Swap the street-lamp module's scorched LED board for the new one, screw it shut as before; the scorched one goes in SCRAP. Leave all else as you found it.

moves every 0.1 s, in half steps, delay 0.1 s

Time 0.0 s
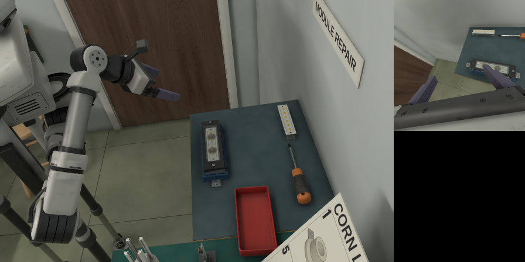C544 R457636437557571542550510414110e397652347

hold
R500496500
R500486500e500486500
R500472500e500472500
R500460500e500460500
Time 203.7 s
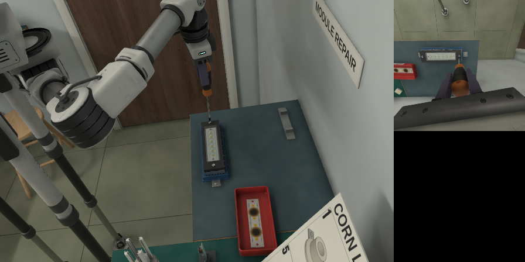C544 R482637439500600500473500596031e432597365

hold
R500508500
R500518500500508500500
R498514499500548500500
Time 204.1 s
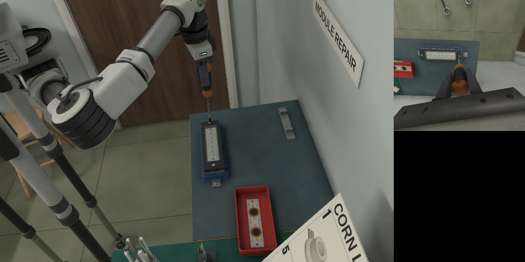C544 R482638439500600500471500596031e432597365

R500506497500590500500e487468500
R500506497499612502500
R498506499499618502500
R498506499499620502500
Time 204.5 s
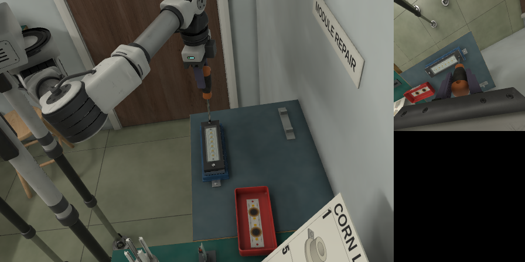C544 R482638439500600500535500594031e430592365

R497506498500620500500
R496506499500618500500e492484501
R497506500499618502500e497494500
R499506502499618502500e503504500
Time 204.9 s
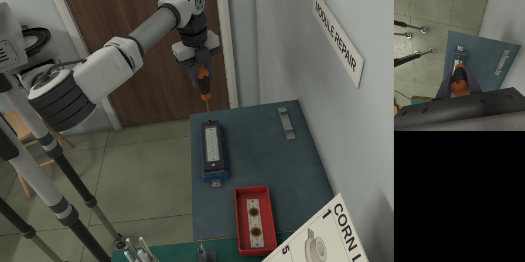C544 R481638439501600500594499534031e427586366

R497506500500618500500e497496500
R496506502500618500500e501506498
R499506502500620500500
R500506503499620502500e502500501
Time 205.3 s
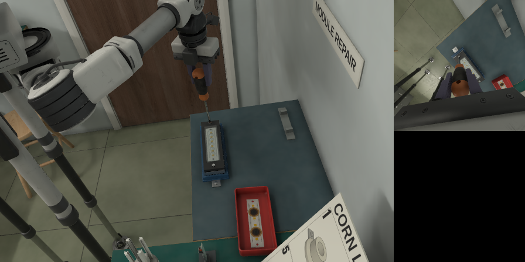C544 R481638439501600500587500450031e427586366

R500506503500618500500e502500501
R499506504500618500500e503506500
R500506503500620500500e500500500
R500506503500618500500e504512498
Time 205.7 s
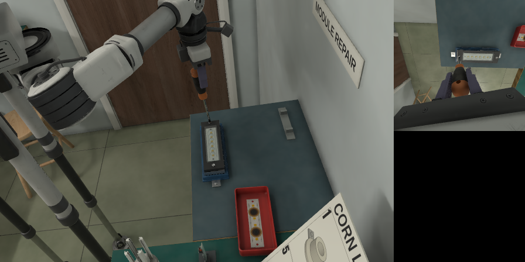C544 R481638439500600500518500402031e427585366

R502506501500618500500e502500501
R502506501500618500500e502500501
R502506501500620500500e500496503
R503506502497620500500e504504501
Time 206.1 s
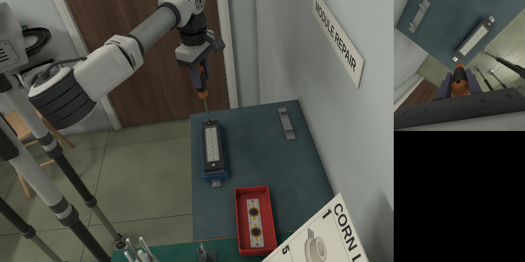C544 R481638440500600500429500430031e427585366

R503504502499610502500e504504501
R503496500500570500500
R500488500500520500500
R498486499498458499500
